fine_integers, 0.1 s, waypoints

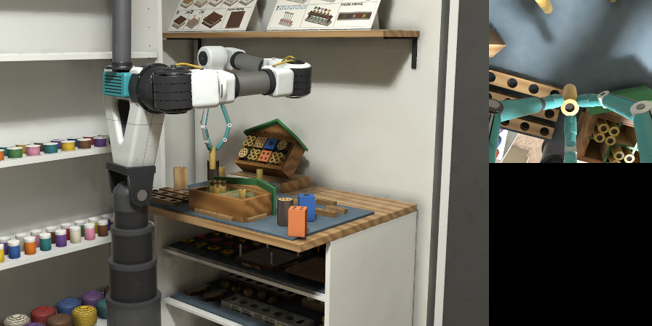R 372 119 1024, 1 1 -100, -7 -100 -1, 17, tips 0 -16 199, 12 7 199, -12 7 199. Base. Camera -899 -1743 1370, 59 79 -18, 80 -60 0
37227,11913,102382,-31292,1084,-88,1705,0,-1588,19865,1247,743,19928,-1247,717,19912,0,0,0

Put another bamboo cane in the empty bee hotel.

34695,4458,102295,-31369,1272,38,315,0,-748,19623,10,-11,19464,-42,55,19463,3,-26,0
